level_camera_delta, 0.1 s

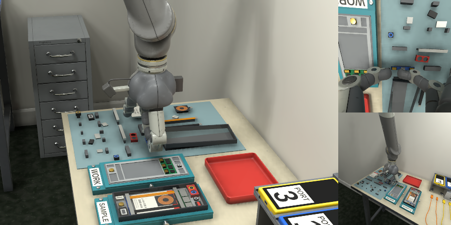R -31 565 1016, -1 100 3, -24 -4 97, 11, tips 0 -18 158, 30 125 156, 0 16 160, -30 125 157. Base. Camera 590, 1 44 90, 100 -1 0

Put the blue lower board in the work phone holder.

R500504500500500500501t500499500i500500500m500501500r500500500 B500500500
